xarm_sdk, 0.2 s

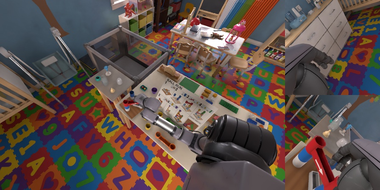R 438 -367 182, 10 -15 -98, 98 -17 13, 64, tips 15 7 125, 24 86 125, 5 86 125, -11 41 66, -27 38 59. L 301 363 162, 8 0 -100, -71 -70 -6, 96, tips 15 12 123, 26 -105 124, 5 -106 125, -16 -106 122, -40 -102 103. Base. Head -56 58. Camera 199 -57 924, 30 -44 -84, -83 -56 0
right.set_servo_cartesian([437.6, -366.6, 181.5, 172.5, 7.3, 79.2])
right.set_gripper_position(566)
right.move_thumb(15.2, 7.2, 124.6)
right.move_index(24.1, 86.2, 125.4)
right.move_middle(5.0, 86.0, 125.3)
right.move_ring(-11.4, 40.6, 65.7)
right.move_little(-27.1, 38.1, 59.2)
left.set_servo_cartesian([301.4, 363.0, 162.1, -176.7, -3.5, -45.9])
left.set_gripper_position(850)
left.move_thumb(15.0, 12.0, 123.1)
left.move_index(25.9, -105.4, 124.4)
left.move_middle(5.0, -106.2, 125.3)
left.move_ring(-16.1, -106.3, 121.7)
left.move_little(-39.7, -102.0, 103.2)
base.move(0.0, 0.0, 0.0)
head.move(-55.7, 57.5)

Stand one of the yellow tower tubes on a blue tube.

right.set_servo_cartesian([419.0, -364.5, 179.6, 170.3, 8.1, 87.5])
right.set_gripper_position(568)
right.move_thumb(15.0, 6.7, 124.6)
right.move_index(24.0, 86.4, 125.3)
right.move_middle(5.0, 86.0, 125.1)
right.move_ring(-11.5, 40.4, 65.2)
right.move_little(-27.4, 38.1, 58.7)
left.set_servo_cartesian([301.0, 362.8, 162.0, -176.6, -3.4, -45.8])
base.move(0.0, -0.2, 0.0)
